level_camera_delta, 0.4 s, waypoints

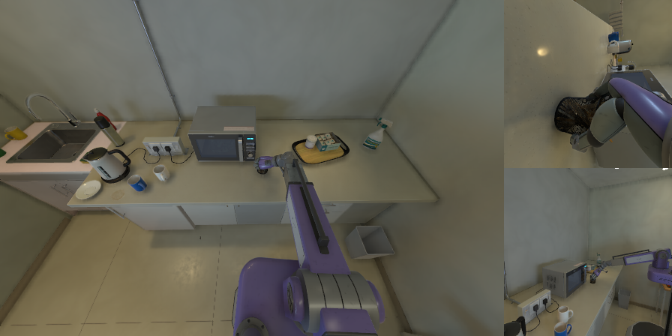R 68 829 677, -10 79 60, -99 0 -16, 70, tips 15 3 123, 21 88 123, 4 87 123, -12 85 120, -28 83 106. Base. Camera 879, 0 78 62, 100 0 0

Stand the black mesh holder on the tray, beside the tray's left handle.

R501470500500500500485t501519499i499489501m500496500r500498500l500499500 B500500500
